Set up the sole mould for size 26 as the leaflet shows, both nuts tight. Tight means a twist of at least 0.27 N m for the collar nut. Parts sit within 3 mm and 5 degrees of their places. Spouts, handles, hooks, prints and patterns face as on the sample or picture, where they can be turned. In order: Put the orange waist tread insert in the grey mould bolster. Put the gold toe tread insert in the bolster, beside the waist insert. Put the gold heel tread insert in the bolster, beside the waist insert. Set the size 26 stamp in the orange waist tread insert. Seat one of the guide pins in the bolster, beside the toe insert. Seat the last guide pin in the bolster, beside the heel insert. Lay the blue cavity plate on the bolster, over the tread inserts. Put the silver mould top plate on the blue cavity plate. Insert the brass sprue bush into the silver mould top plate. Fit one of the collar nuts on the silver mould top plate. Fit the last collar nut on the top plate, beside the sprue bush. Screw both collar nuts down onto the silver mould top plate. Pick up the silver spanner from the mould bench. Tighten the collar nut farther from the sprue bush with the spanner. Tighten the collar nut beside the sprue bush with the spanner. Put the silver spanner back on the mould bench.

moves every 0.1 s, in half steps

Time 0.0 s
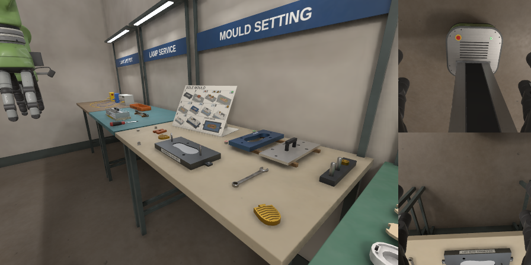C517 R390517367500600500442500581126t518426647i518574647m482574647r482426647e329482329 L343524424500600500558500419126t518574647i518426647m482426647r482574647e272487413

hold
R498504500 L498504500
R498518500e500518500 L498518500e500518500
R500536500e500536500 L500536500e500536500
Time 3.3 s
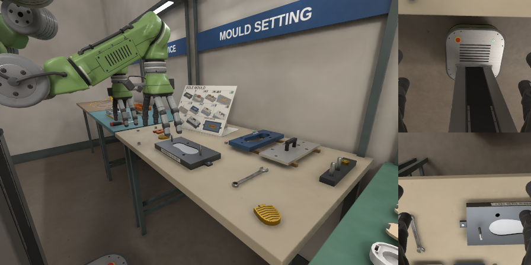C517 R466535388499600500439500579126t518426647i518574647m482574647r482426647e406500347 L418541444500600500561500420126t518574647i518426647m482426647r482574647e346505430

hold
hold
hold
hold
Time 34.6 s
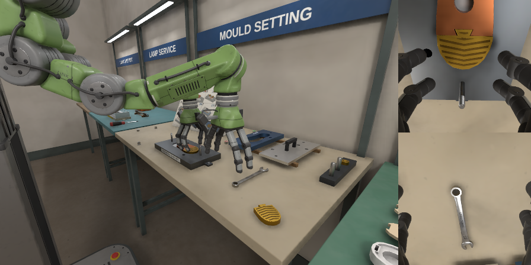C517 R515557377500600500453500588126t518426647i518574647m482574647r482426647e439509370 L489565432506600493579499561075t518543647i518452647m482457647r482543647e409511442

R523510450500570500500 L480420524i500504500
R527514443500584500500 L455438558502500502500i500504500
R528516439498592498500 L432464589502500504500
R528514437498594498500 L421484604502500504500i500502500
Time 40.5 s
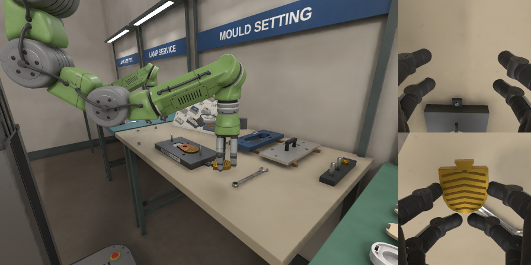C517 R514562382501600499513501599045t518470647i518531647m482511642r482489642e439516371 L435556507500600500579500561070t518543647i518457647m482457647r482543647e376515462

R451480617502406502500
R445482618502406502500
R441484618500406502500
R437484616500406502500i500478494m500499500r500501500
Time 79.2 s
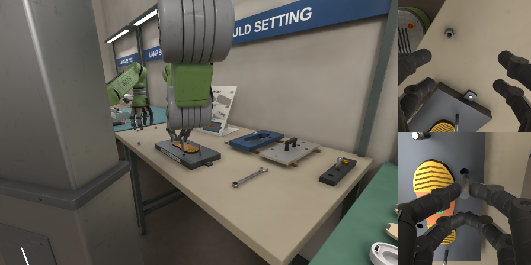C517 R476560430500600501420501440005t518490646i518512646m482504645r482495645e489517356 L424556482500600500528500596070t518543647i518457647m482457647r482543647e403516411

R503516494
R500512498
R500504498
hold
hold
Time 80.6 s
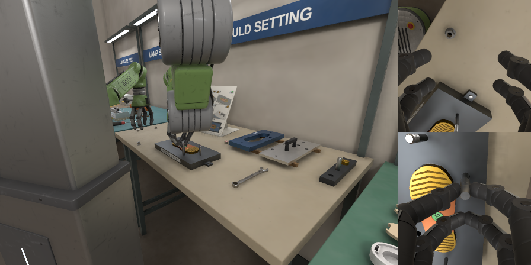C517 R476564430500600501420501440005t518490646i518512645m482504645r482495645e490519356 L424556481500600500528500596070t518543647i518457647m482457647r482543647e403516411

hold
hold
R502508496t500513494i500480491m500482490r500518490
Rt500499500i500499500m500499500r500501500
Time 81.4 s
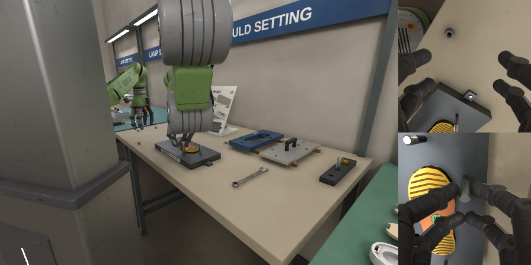C517 R476565429500600501420501440011t518487646i518514646m482507646r482492645e490519355 L425556482500600500528500596070t518543647i518457647m482457647r482543647e403516411

Rt500494500i500506500m500509500r500492500
Ri500505501r500492501
Rt500497501i500502501m500507501r500493501
Ri500499501m500504501
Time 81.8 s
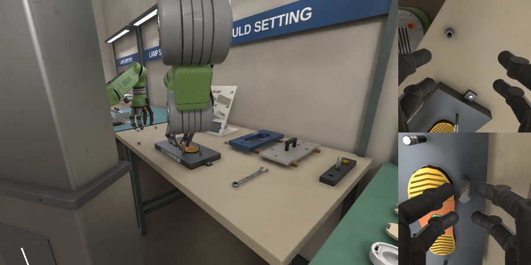C517 R476565429500600501420501440021t518482646i518519647m482516646r482484646e490519355 L424556482500600500528500596070t518543647i518457647m482457647r482543647e403516411

hold
Ri500499500
Rr500499500
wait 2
R498484500
R498470500
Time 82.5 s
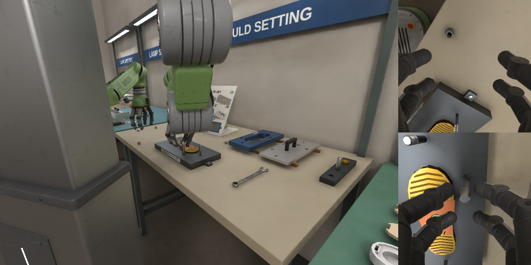C517 R476564430500600501420501440019t518482647i518517647m482517647r482483646e490519355 L424556482500600500528500596070t518543647i518457647m482457647r482543647e403516411

R498464498
R498468498
R498480498
hold
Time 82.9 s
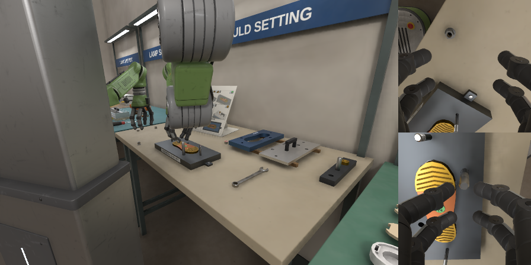C517 R476558430500600501420501440019t518482647i518517647m482517647r482483646e489516356 L424556482500600500528500596070t518543647i518457647m482457647r482543647e403516411

hold
Rt500504500i500497500m500497500r500503500
Rt500506500i500495500m500495500r500505500
Rt500506500i500495500m500495500
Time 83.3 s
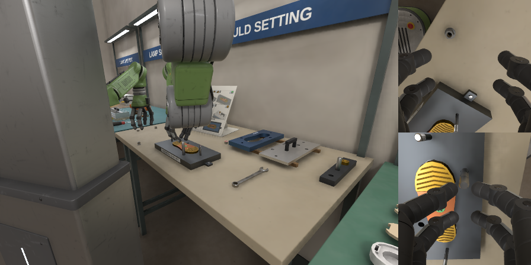C517 R476558430500600501420501440011t518487647i518514647m482514647r482486647e489516356 L424556482500600500528500596070t518543647i518457647m482457647r482543647e403516411

Rt500506500i500495500m500495500r500505500
Rt500506500i500495500m500495500r500505500
Rt500506500i500495500m500494500r500505500
Rt500505500i500494500m500494500r500505500
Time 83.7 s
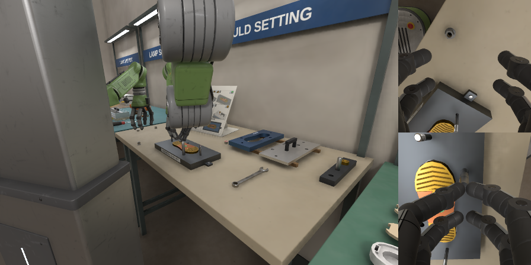C517 R476558430500600501420501440000t518494647i518509647m482508647r482491647e489516356 L424556482500600500528500596070t518543647i518457647m482457647r482543647e403516411

Ri500495500r500505500
Rt500505498i500493497m500494497r500506498
Rt500506497i500492496m500493496r500507497
Rt500504498i500495498m500495498r500504498
Rt500504498i500493498m500494498r500505498
R500500498i500493497
R500504498i500494497
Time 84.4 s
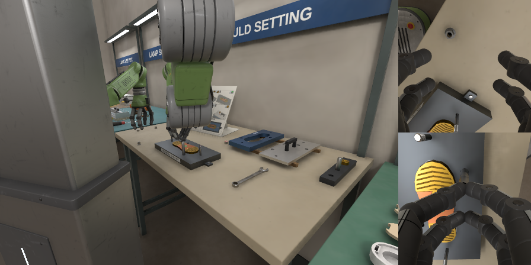C517 R476558430500600501420501440000t518495647i518507647m482506647r482493647e489516356 L424556482500600500528500596070t518543647i518457647m482457647r482543647e403516411

R502510498498500502500t500504498
R502512498
R500514496t500503498
R499518494t500512494i500481490m500482490r500518490
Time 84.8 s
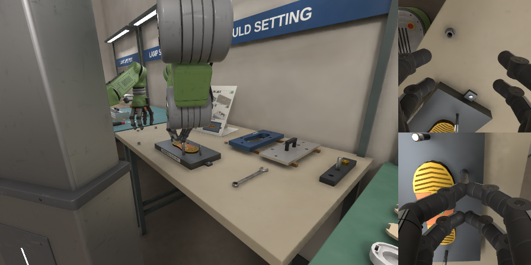C517 R475559430499600500420500440000t518496646i518508647m482506647r482493647e489517357 L424556481500600500528500596070t518543647i518457647m482457647r482543647e403516411

R501520494t500521488i500468480m500469480r500530480
R502520496t500525485i500464476m500465475r500535476
R502520498t500522488i500468481m500470481r500529482
R502520496t500518491i500474486m500476486r500524487
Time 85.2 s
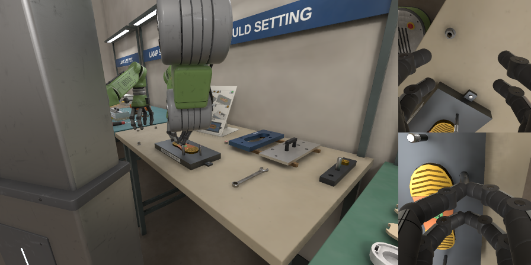C517 R476562430499600500420499440000t518497646i518508646m482504646r482495646e489518356 L424556481500600500528500596070t518543647i518457647m482457647r482543647e403516411

R502520496t500513494i500479490m500482491r500518491
R502524496t500509497i500486494m500488495r500512495
R501530494t500506498i500489497m500492497r500508497
R501530494
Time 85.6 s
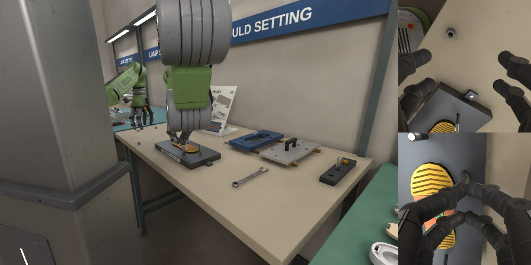C517 R476562430500600500420500440000t519497646i518508646m482505647r482494647e489518357 L424556481501600500528500596070t518543647i518457647m482457647r482543647e403516411

Ri500489496m500491496
hold
hold
R501518494
R501506494
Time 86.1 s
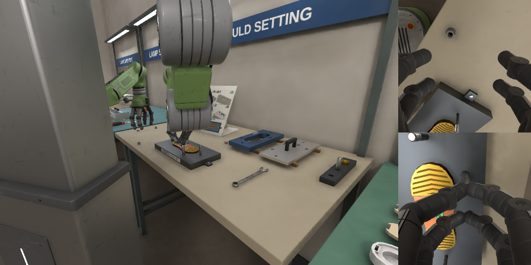C517 R476562430500600500420500440000t519497646i518508646m482505647r482494647e489518357 L424556481501600500528500596070t518543647i518457647m482457647r482543647e403516411

R501496494
R500486496
R500484496r500509496
Ri500488495m500490495r500510495
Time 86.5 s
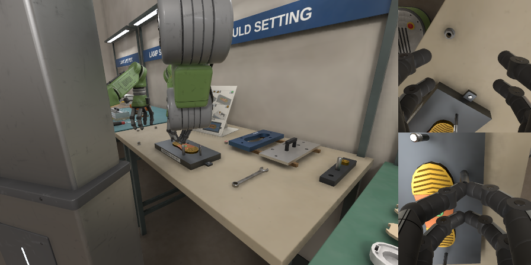C517 R476560430499600499420499440000t518496647i518508647m482505647r482494647e489517356 L424556482500600500528500596070t518543647i518457647m482457647r482543647e403516411

Rt500507497i500487495m500489495r500511495
Rt500508496i500486494m500487494r500512494
Rt500509496i500485494r500513494
Rt500509495i500485493m500486493r500514494
Rt500510495i500484492m500485493r500514493
R500500498t500503498i500494497m500495497r500505498
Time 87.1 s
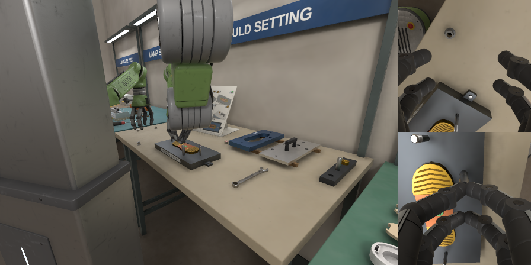C517 R476560429499600500420499440000t518496647i518507647m482505647r482494646e489517356 L424556482500600500528500596070t518543647i518457647m482457647r482543647e403516411

R502494498t500501499i500496498m500497498r500503498
R510476495500504500500t500496499i500502499m500503499r500497499
R524464500500508500500t500488500i500510500m500511500r500489500
R544466522500514500500t500485500i500514500m500515500r500486500
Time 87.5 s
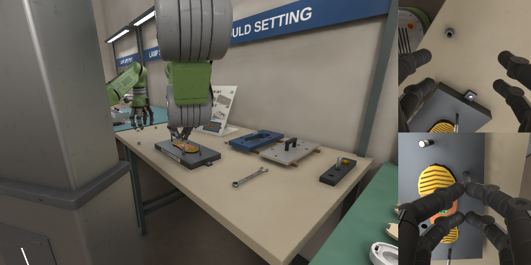C517 R478556429499600500418499442003t518491646i518510646m482509646r482490646e489515356 L424556482500600500528500596070t518543647i518457647m482457647r482543647e403516411

R561478551500520500500e498476546 Le500502500
R572488580500524498500i500506500e501482574
R581496591500524498500m500502500e508488588
R600500579502524498500e517492579
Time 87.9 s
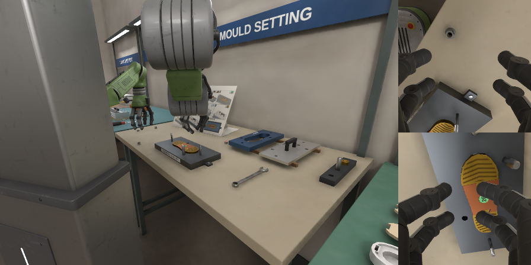C517 R492553443499600499410499456026t518479646i518521647m482521646r482479646e490511370 L424556482500600500528500596070t518543647i518457647m482457647r482543647e403517411

R616498553502526500500r500500501
R628500520502528498500t500501500i500499500m500499500r500501500
R632500492502530498500r500501500
R632502470502530498500
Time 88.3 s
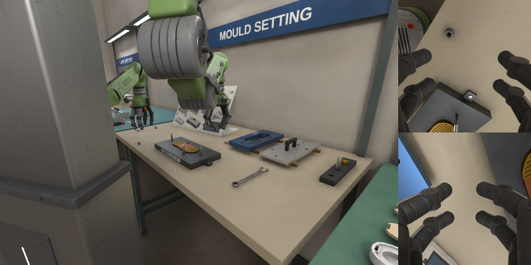C517 R518553450499600499403499474024t518480646i518520647m482520646r482479646e496510379 L424556482501600500528500596070t518543647i518457647m482457647r482543647e403517411

R629502458502530498500
R626502450500530498500
R623502444500532498500
R619502437500532498500
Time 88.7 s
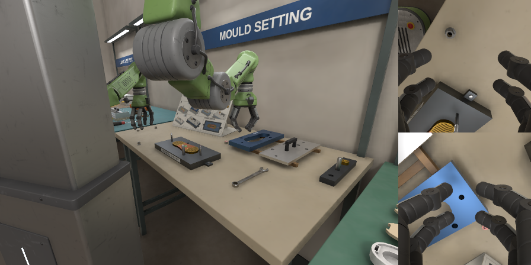C517 R544554440499600500400499496024t518480646i518520647m482520646r482479646e504510378 L425556482501600500528500596070t518543647i518457647m482457647r482543647e403517411

R616502429500534498500
R611502421500536498500
R607502416500538498500
R598502406498540498500
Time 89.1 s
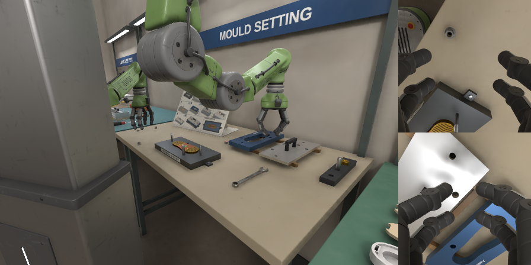C517 R567554425499600501402499521024t518480646i518520647m482520646r482480646e511510375 L425556482501600500528500596070t518543647i518457647m482457647r482543647e403517411

R593502401498544496500
R584502394498550496500
R583502396500554498500
R590502411500554498500
